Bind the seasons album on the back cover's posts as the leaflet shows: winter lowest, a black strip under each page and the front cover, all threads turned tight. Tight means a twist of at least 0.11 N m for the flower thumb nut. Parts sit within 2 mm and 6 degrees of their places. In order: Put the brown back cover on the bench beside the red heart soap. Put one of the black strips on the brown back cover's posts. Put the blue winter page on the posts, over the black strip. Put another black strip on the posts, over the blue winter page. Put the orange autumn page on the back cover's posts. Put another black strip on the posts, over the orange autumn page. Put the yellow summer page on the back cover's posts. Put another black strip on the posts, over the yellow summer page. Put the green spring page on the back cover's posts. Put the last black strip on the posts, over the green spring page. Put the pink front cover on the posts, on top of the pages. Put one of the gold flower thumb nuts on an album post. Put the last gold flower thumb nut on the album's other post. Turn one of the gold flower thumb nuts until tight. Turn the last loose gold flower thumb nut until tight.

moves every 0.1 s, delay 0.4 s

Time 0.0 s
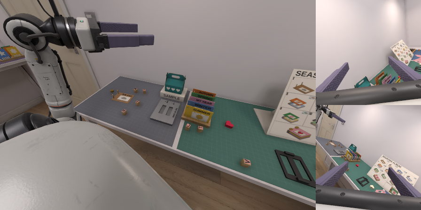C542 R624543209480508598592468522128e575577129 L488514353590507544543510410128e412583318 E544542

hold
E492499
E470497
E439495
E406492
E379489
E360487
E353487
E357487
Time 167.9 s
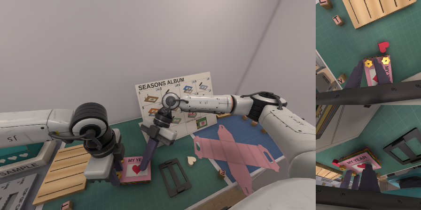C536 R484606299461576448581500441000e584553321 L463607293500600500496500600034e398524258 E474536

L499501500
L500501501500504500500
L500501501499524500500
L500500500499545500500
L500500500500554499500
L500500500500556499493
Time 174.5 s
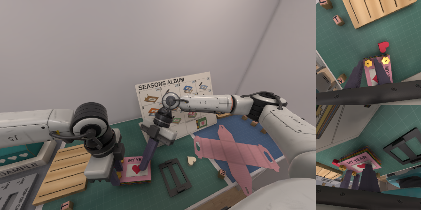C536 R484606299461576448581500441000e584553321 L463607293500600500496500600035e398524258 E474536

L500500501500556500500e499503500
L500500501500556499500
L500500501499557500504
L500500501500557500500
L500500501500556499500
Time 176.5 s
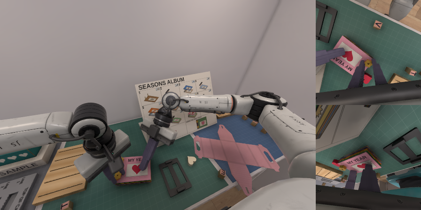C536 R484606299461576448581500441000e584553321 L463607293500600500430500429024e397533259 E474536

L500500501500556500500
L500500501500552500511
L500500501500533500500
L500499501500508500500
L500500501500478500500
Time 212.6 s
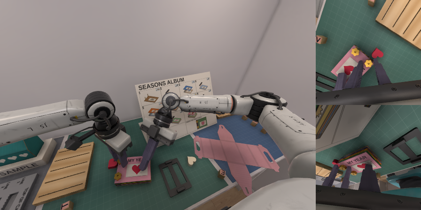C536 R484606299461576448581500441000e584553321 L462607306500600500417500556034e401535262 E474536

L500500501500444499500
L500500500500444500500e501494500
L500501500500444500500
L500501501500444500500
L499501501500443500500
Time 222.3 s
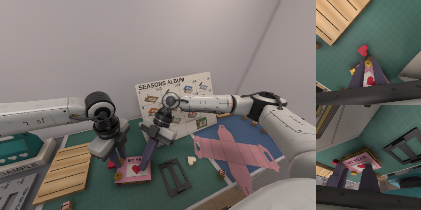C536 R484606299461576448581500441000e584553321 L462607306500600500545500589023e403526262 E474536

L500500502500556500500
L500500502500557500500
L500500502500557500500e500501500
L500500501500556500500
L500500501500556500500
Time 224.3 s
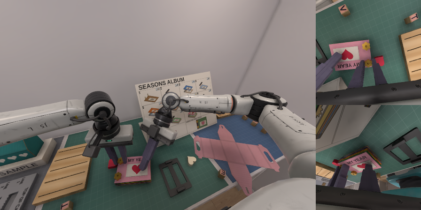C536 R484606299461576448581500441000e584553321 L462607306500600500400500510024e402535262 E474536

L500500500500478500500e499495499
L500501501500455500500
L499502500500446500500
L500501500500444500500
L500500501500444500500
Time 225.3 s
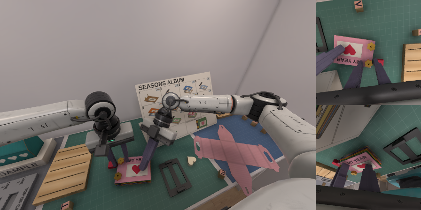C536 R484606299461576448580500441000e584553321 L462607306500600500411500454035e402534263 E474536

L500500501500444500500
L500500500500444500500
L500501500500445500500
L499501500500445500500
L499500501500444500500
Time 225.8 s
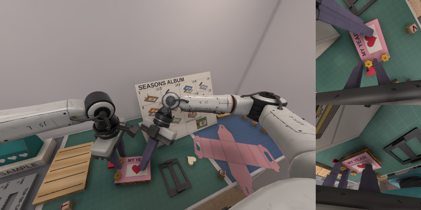C536 R484606299461576448580500441000e584553321 L462607306500600500496500400035e402532262 E474536

L500500501500444500500
L500501501500444500500e503493501
L500501501500444500500
L500500500500444500500
L500500500500444500500
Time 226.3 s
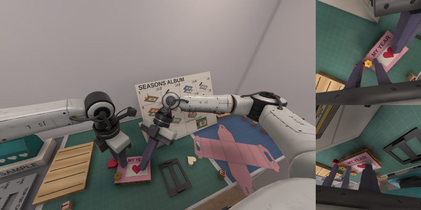C536 R484606299461576448580500441000e584553321 L462607306500600500585500447035e402531262 E474536

L499500501500444501500
L499501501500444501500
L500501500500444500500
L500500500500448500500
L500500501500468500500
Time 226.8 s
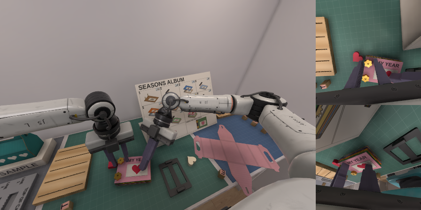C536 R484606299461576448580500441000e584553321 L462607306500600500588500548035e402528262 E474536

L500501501500489500500
hold
hold
L499500500500500500482
hold
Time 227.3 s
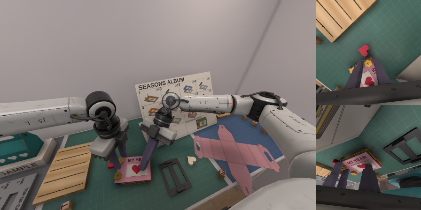C536 R484606299461576448580500441000e584553321 L462607306500600500526500597035e403526262 E474536

hold
L500501501
hold
hold
hold
hold
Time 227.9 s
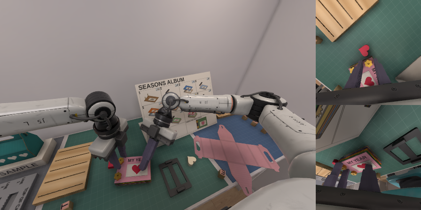C536 R484606299461576448580500441000e584553321 L462607306499600500525500597025e403526262 E474536

L500501501500523500504
L500501501499546500500
L500501501499554500500e499503500
L500501501500555499500
L500501501500555499500
L500501501500555500500
L500501501500555500500
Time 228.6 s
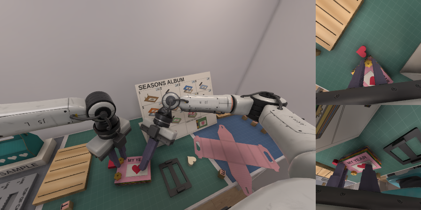C536 R484606299461576448580500441000e584553321 L462607306499600500556500583023e403527262 E474536

L500501501500555500500
L500501501500555500500
L500501501500555500500
L500501501500555500500
L500501501499555500500e500501500
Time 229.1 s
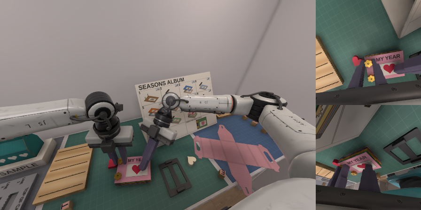C536 R484606299461576448580500441000e584553321 L462607306499600500600501494023e402530262 E474536

L500501501499555500500
L500501501500552500500
L500501501500540499500
L500501501500527500500
L500501501500521500500
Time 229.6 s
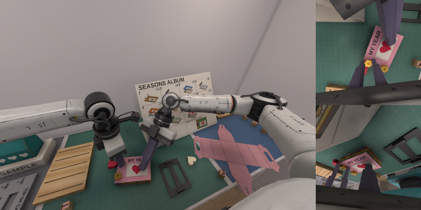C536 R484606299461576448580500441000e584553321 L462607306500600500546501411023e402531262 E474536

L500501501500520500500
L500501501500520500500
L499501501500520500500
L499501501500520500500
L499501501500520500500
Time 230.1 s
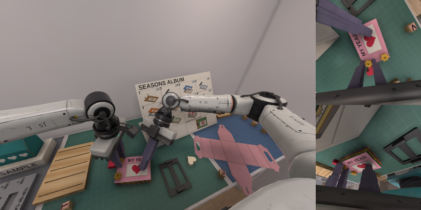C536 R484606299461576448580500441000e584553321 L462607306500600500476500403023e401533262 E474536

L500501501500521500500
L500501501500521500500
L500501501500520500500
L500501501500520500500
L500501501500520500500
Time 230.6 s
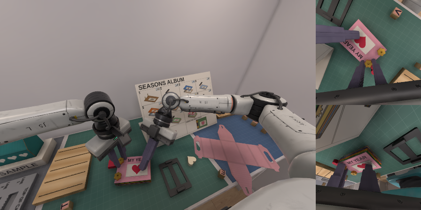C536 R484606299461576448580500441000e584553321 L462607306500600500445500416023e401534262 E474536

L500501501500519500500
L500501501500512500500
hold
hold
L501501500500500500511
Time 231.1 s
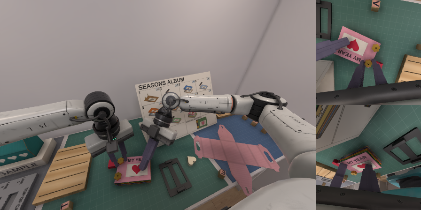C536 R484606299461576448580500441000e584553321 L462607306500600500416500445024e401534262 E474536

hold
hold
hold
L499499501
L499494501
L499488500499500499540
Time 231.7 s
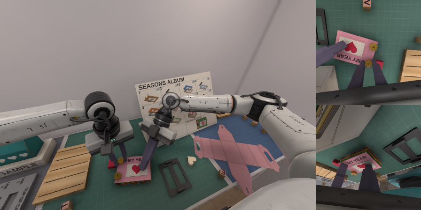C536 R484606299461576448580500441000e584553321 L462607306500600501413500451027e401534262 E474536

L499482498499500500540
R501507500 L498476494500500500525e496484495
R501503500 L498473484
R501496499501500499540 L496472474
R503486498500500498540 L495474470
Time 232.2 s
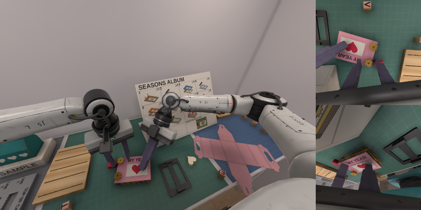C536 R484606299461576448580500441000e584553321 L462604306501600500413500451055e401533262 E474536

R507476495499499498540 L496476470
R518474488497498496540 L497482477
R527475482496498495540 L498489486
R526475480498499499534 L499496494
R520475482502501503500 L500499498
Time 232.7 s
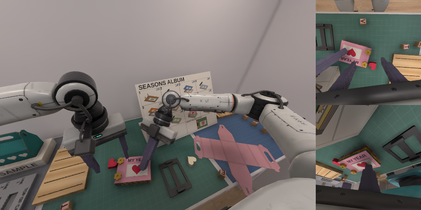C536 R485603298462576448580499441006e584551321 L461590296501600501413501451080e396525256 E474536

R514480488503501504500
R508487493502501503500
R503494497
R500498499500500500500
hold
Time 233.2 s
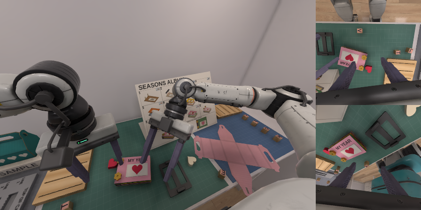C536 R496589289464576446581496441080e594545317 L460585289501600500413501451080e393522253 E474536

hold
hold
hold
hold
hold
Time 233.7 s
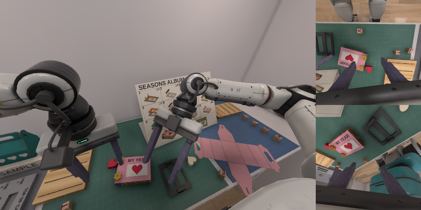C536 R498585287462577448580500441080e598544315 L460585289501600500413500451080e393522253 E474536

hold
hold
hold
hold
hold
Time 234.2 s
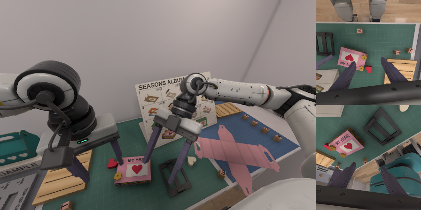C536 R498585287462576448580500441080e598544315 L460585289501600500413500451080e393522253 E474536

hold
hold
hold
hold
hold
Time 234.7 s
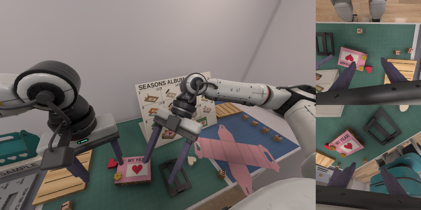C536 R498585287462576448580500441080e598544315 L460585289501600500413500451080e393522253 E474536

done
